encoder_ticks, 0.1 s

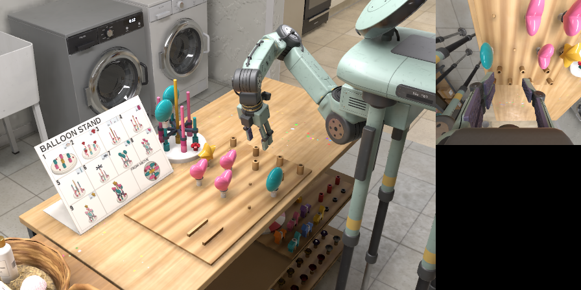R joints 21 117 -69 125 129 -107 21, 439 194 211, 1 -30 -95, 100 0 1, 54. Torso joints 613. Base. Camera -307 1350 1068, 52 -66 -54, -79 -62 -1
2282,3383,1264,3476,3521,836,2284,54,613,0,0,2048

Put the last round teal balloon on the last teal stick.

2226,3361,1259,3539,3548,857,2392,54,611,0,0,2048
